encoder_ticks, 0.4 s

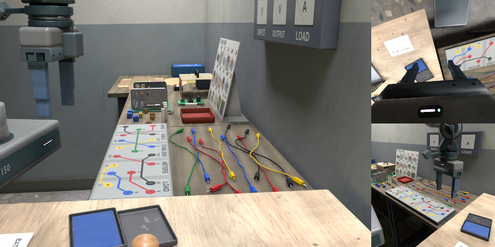R joints 35 11 0 110 -1 60 -35, 406 -244 229, -3 0 -100, -3 100 0, 76. Torso joints 537. Base. Camera 695 -800 354, -13 96 -26, 99 14 -1
2447,2175,2054,3304,2033,2728,1645,76,537,0,0,2048

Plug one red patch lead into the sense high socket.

2321,2338,2089,3187,1894,2842,1712,23,537,0,0,2048
